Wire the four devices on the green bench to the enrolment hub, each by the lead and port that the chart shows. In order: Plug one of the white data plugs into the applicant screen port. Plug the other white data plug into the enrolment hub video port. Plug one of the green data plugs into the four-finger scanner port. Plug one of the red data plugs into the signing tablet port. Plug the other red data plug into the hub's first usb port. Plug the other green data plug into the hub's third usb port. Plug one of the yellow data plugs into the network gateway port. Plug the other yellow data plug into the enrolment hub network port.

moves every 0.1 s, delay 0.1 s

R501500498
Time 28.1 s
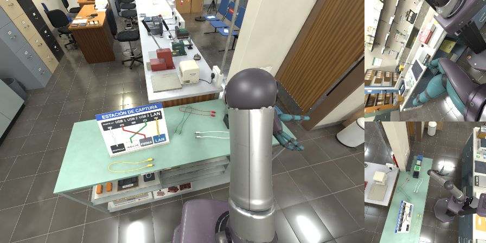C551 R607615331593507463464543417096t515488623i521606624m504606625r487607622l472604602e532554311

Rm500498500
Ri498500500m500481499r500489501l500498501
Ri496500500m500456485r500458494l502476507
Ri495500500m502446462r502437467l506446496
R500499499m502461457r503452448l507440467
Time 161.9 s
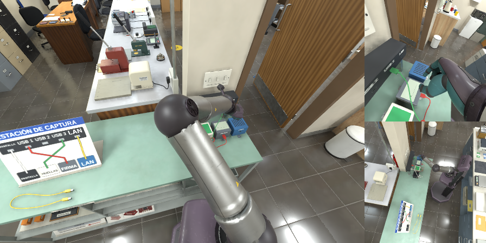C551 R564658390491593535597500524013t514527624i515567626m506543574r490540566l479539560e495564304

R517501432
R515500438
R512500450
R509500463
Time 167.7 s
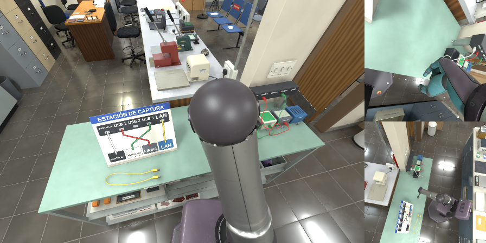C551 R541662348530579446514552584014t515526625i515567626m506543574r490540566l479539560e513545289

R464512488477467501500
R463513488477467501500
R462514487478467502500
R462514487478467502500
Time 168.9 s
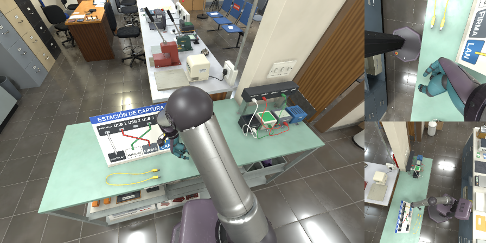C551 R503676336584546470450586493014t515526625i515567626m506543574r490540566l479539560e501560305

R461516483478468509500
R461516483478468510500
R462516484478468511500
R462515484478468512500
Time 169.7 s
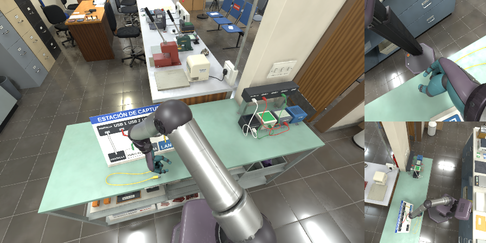C551 R476688326578561508468552420014t515526625i515567626m506543574r490540566l479539560e492577313

R467514486478470515500
R468513487478470516500
R469512488478471517500
R472511489479473517500
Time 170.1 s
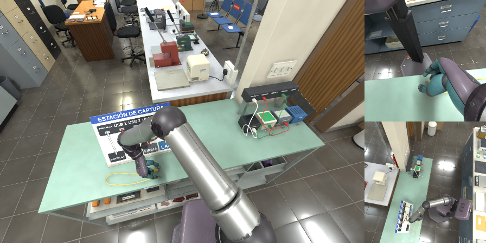C551 R464693322562577515494524403014t515526625i515567626m506543574r490540566l479539560e489586316

R476510491481475516500
R481508493485480513500
R487505494488485509500
R493503496493492505500
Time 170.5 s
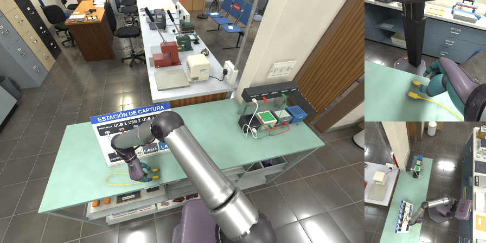C551 R455697319543590512519504402014t515526625i515567626m506543574r490540566l479539560e487593319

hold
hold
hold
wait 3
R506508502500502501500
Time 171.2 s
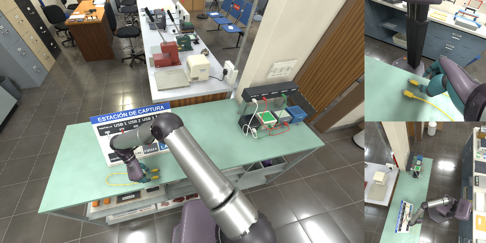C551 R454698319540591509524500403014t515526625i515567626m506543574r490540566l479539560e487595319

R512516504500505501500
R514522505500505500500
R512521503501504500500
R507520501
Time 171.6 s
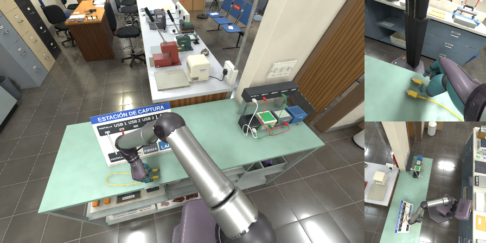C551 R457704320540591508519500402014t515526625i515567626m506543574r490540566l479539560e488598321

R505517500
R503511499500501500500
R502505499
hold
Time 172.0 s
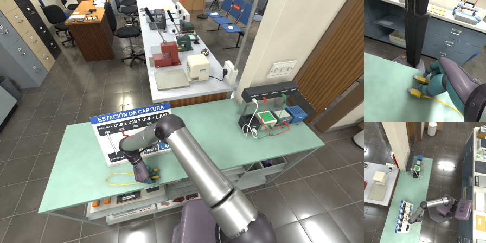C551 R458709321540591507518500402014t515526625i515567626m506543574r490540566l479539560e488601322

hold
Rt499507500i500494500
hold
Rt500507500i501493500
Rt500506500i501493500
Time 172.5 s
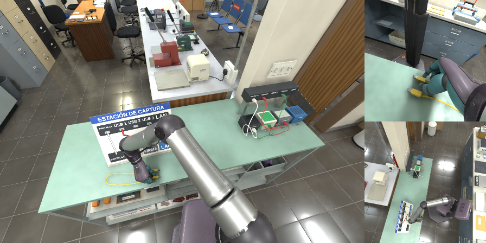C551 R458709321540591507517500402006t515532625i515562626m506543574r490540566l479539560e488601322

Rt500506500i501493500
Rt500503499i500497499
Rt501513495i502488495m500500499r500500499l500501499
Rt502522490i504479490m500500497r500500497l501500497
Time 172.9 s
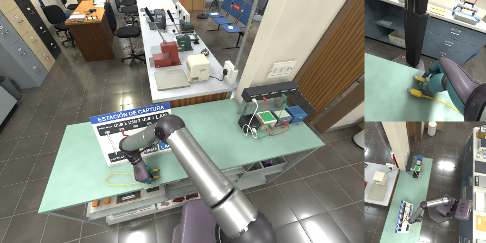C551 R458709321540591507517500402002t515534625i516559626m506543574r490540566l479539560e488601322

Rt502521492i504480492l501500497
Rt501512496i499487495m500500497r500500497l501501497
Rt504511497i495487495m500500497r500500497l501501497
Rt506511497m500500497r500500497
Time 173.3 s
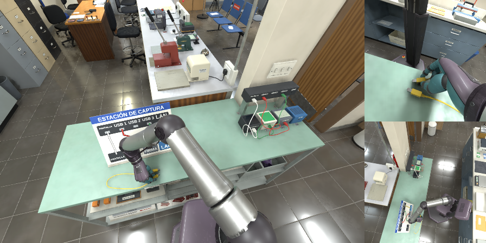C551 R458709321540591507517500402000t513536624i519558626m506543570r490540562l479540556e488601322

Ri501487495m500500497r500500497l500500498
hold
Rt502513496m500500497r500501497l500500498
hold
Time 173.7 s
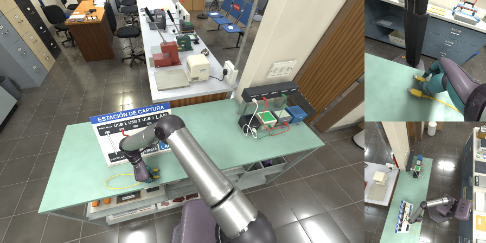C551 R458709321540591507517500402001t517535625i516557625m506544567r490540559l479540553e488601322

R500498499t501516495i502486495m500500497l500501498
R500488499t501518494i502484494m500501498r500501499
R501477501l500501499
R508467508t502517494m500501499r500501499
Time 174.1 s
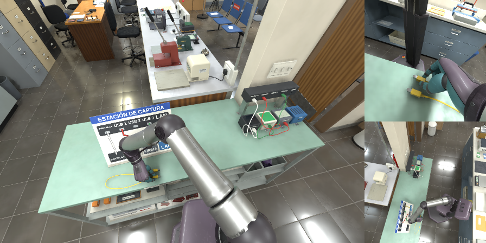C551 R458707321540591507517500402001t516535625i516558626m506544564r490541557l478541551e489601322

R515465514r499501499l500501500
R518468517
R516475515
R511485510
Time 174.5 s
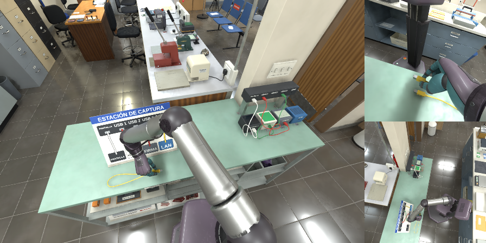C551 R462696325540591507517500402001t516535625i516558626m506545563r490542556l478542551e493592323

hold
R502497501
hold
hold
hold
